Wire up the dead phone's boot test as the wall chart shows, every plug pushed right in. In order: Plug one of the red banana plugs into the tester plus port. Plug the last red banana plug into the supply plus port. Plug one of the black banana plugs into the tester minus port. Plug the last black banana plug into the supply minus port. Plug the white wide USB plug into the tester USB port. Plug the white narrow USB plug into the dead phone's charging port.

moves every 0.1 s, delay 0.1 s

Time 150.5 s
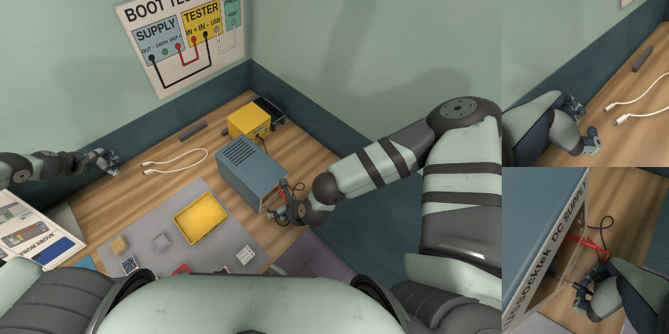C560 R516657296423564497557571541000t515529590i516545592m505538553r492536547e585562301 L394646334545589502538483409015t514480591i514442591m505463562r491466555e382548260 E501560

R498499503r499501500
R497499502t501506497i497494496
Rt502505498i500494497
R500500500t502506498m500500501
Rt502507497i502493496
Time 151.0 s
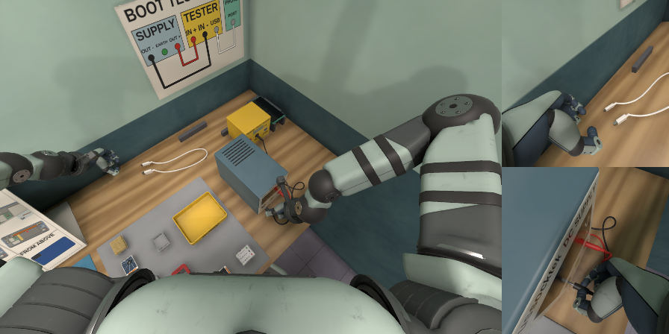C560 R515657297423564497557571541000t513529590i516546592m505538552r491537547e583562302 L393646334545589502538483409015t514480591i514442591m505463562r491466555e382549260 E501560

Rt502508496i501492495
Rt502509496i501491495
Rt502510495i500490494m500500499
Rt502511495i502489493
hold
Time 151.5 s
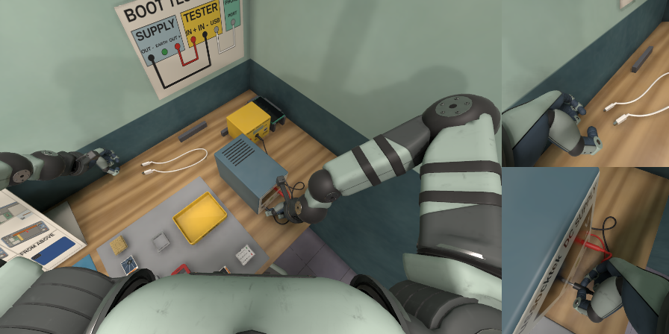C560 R515657297423564497557571541000t514529590i517546593m505538553r491537547e583562302 L393646334545589502538483409015t514480591i514442591m505463562r491466555e382549260 E501560

hold
Rt502509496i501490494
Rt503510495
R500499500t503512494i502488492
R498499502
